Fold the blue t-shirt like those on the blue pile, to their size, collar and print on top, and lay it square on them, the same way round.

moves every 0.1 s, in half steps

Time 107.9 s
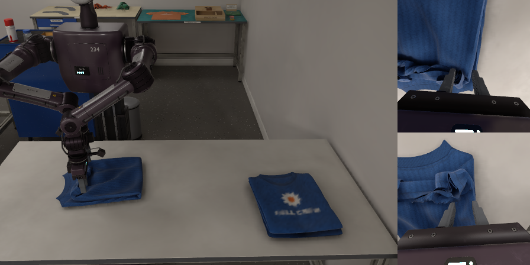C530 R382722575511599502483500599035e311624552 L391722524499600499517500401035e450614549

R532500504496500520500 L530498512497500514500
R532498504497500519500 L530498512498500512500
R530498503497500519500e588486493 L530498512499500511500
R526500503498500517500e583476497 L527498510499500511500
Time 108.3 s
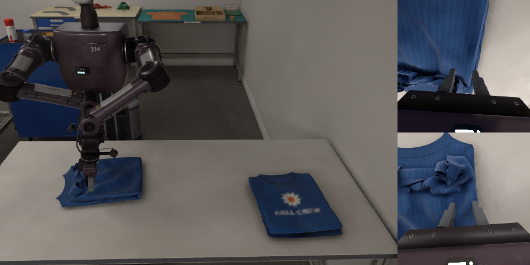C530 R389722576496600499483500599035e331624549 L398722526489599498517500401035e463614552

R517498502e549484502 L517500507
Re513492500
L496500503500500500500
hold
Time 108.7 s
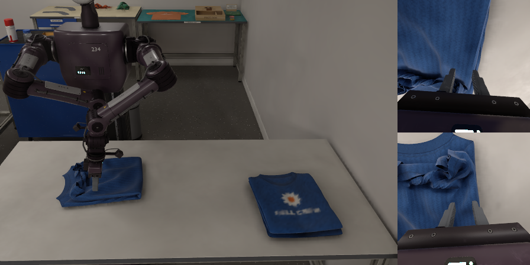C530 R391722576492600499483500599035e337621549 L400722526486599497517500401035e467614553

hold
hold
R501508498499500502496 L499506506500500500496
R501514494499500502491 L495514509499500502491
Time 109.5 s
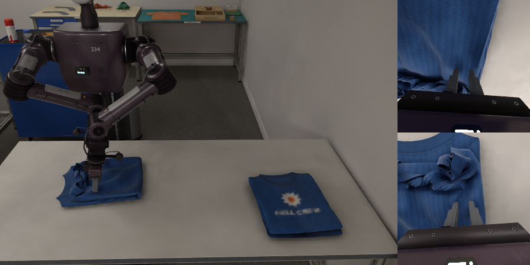C530 R392727573491600499483499599021e338624550 L399727528485599497517500401020e467617553

R495514493 L493514510
R495512493500500500494 L493512508501500503495
R494510494 L493510508
R491508495 L493508508
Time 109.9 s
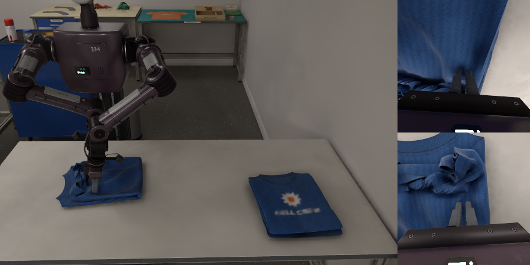C530 R391730571491600499483500599008e337625550 L398730530483599497517500401009e467619553

R488506498499500502500 L492506507
R485504499498500504500 L489504503
R483504498499500506500 L484502500499500502500
R480502498499500506500 L479500500
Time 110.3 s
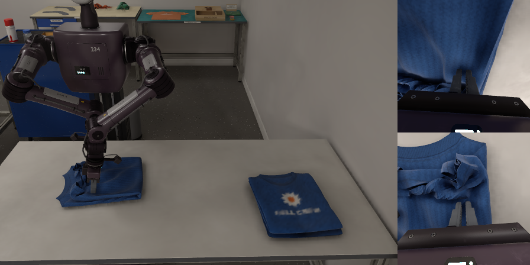C530 R388731570489599498483500599008e336625550 L395731530483598497517500401009e465621553

R478502499499500506500 L476500498
R476500498499500506500 L473500495
R473500499 L474500493
R473502499498500504500 L476500494
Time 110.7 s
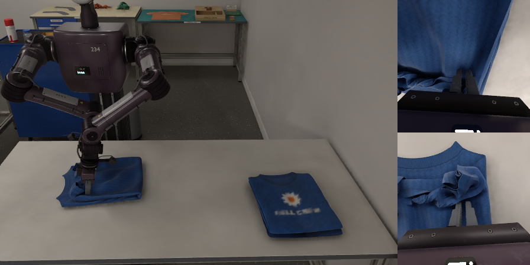C530 R383732570485599498483500599008e335625550 L390732529482598497517500401009e461622552

R475502500498500504500 L476500494
R476500503 L476500494
R474498502 L475500491
R473500504 L473500490
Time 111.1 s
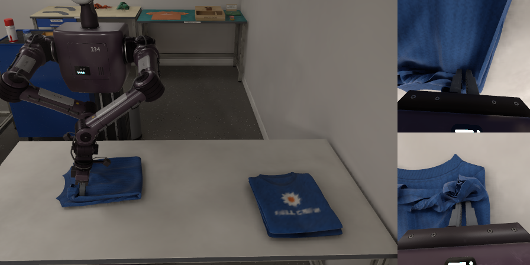C530 R377732570483599497483500599008e331625550 L384732527483598497517500401009e456623551

R472500505 L475500491
R472500505e482490499 L475498491
R472500505 L476498489
R474500506 L476500489
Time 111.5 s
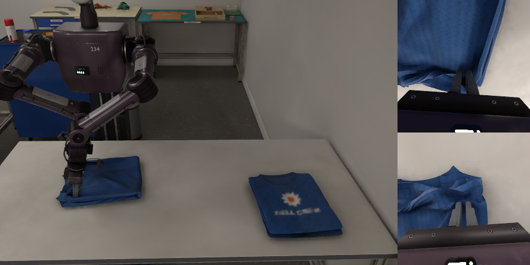C530 R371732570483599497483500599008e326623549 L379732524483598497517500401009e450624550

R474500506 L477500492
R475500505 L478500490
R475500505 L478500490
R475500505 L478498490
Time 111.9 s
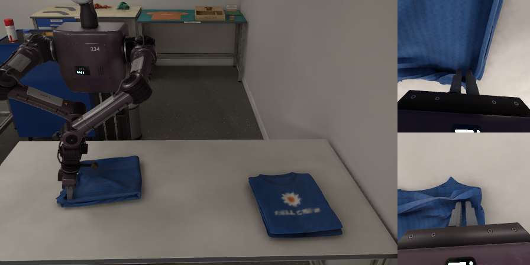C530 R365732571483599497483500599008e321623550 L374733522483598497517500401009e444626550

R474500506 L478498490
R476500507 L479500489
R478500506 L481500490e468498501
R481500506 L482498490e472498501
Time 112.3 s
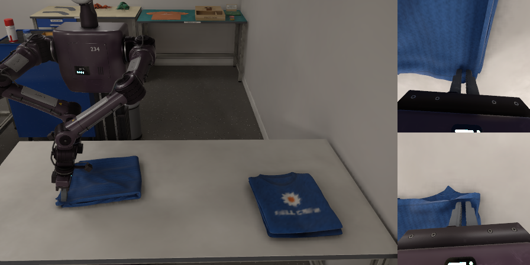C530 R360733572483599497483500599008e316622550 L369733519483598497517500401009e438626550

R479500505 L483498489
R481500506 L486500492
hold
R498498504 L500498500
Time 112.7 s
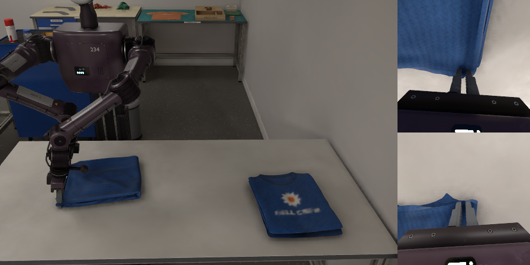C530 R356733573483599497483500599008e313622551 L366733517483598497517500401009e435626551

R501498503
hold
L501498503
hold
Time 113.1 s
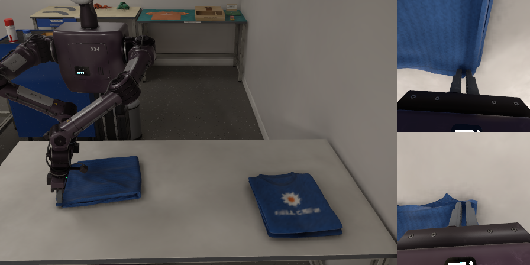C530 R356733573483599497483500599008e313621551 L366733517483598497517500401009e435626551

R502496501501502498500 L501496503499504497500
R504494502499504497505 L504492502500506496500
R504492502500506496500 L504490502500506496500
R503488504501508494504 L504490505501508494503
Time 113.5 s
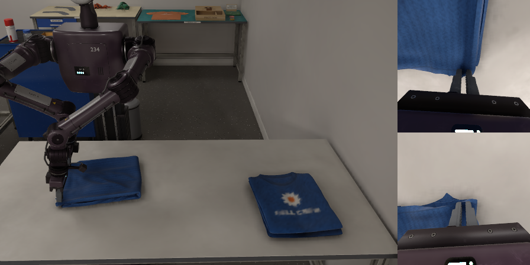C530 R356731573486599498487500599013e311621552 L366731517486599498513500401009e433625551

R504486502499510493500 L504488505499510493500
R506486501499512493500 L505484503499510493505
R505486503500512491500 L505484503500512491500
R505486503500514491503 L507484504501514489503
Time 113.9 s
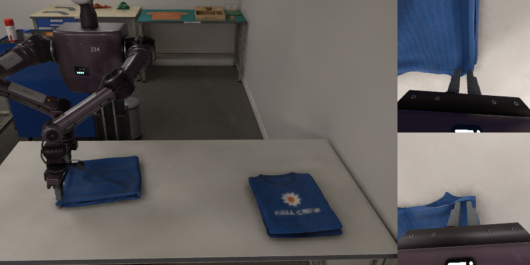C530 R357729573492600499496501600012e305619553 L367729517492600499504499400016e430623551

R508486502501516489500e467488510 L506486506501516489500
R508488502501518489508e473492513 L507488504501518489504
R508494502500522491500e475500512 L508492502500520491500
R507496504499524493504e483504511 L509496505498524495504
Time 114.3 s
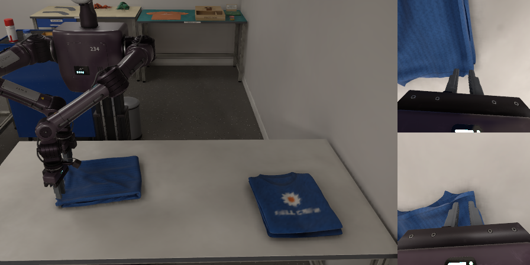C530 R358727573499600500512500599024e299618555 L368727518499600500489500401024e424620551

R508498502499528497500 L509498505499530497500e495500502
R508500502500532500505 L509498505501534498505e499506502
R510500503500534500500 L510498503500534500500
R508498502500536500506 L510498503499534502505
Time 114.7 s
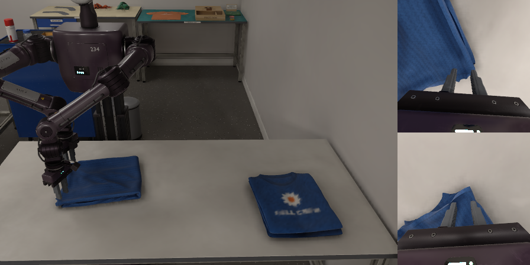C530 R360727573500600500536500593035e298620556 L369727518500600500464500407034e425619551

R508498502500536500500 L509498505500536500500
R510500503500536500505 L508500507500536500506
R510500503500536500500 L508498507500534500500e504500500
R510498503500534500505 L513498505500534500505e508504498
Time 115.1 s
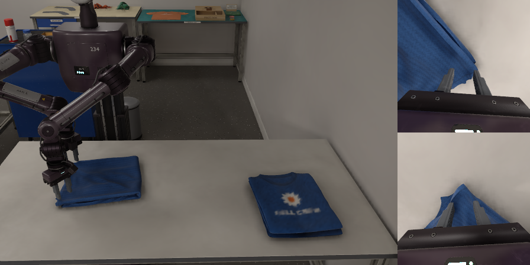C530 R361727573500600500561500580045e298623556 L371727519500600500440500420045e426617551

R512498502500534500500 L513500505500536500500
R512500502500534500504e510506499 L512500504500534500504
R512500502499534502500 L512498504500534500500e507502499
R512500504500532500505 L511498506499532502505e514508496
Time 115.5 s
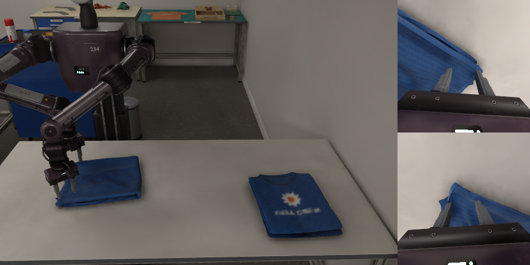C530 R364727573500600500579500561054e300624556 L373727519500600500421500439054e428617550

R513500505500530500500 L512500507499530502500
R512500504500530500503 L512500504500530500503
R511500501500528500500 L512500504500528500500
R511500501500526500504 L511500506500526500504
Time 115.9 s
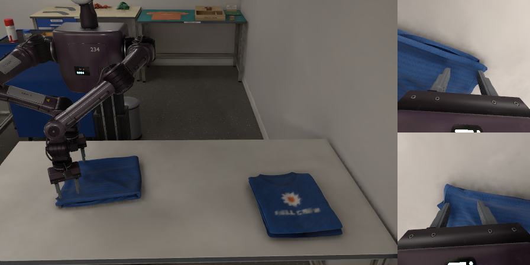C530 R366727573500600500591500542061e301627556 L376727520500600500409500458061e430616550

R512500504500524500500 L512500504500524500500
R510500503500522500500 L510500503500522500500
R510500503500520500500 L509498505500520500500
R507500504500516500504 L509498505500518500504
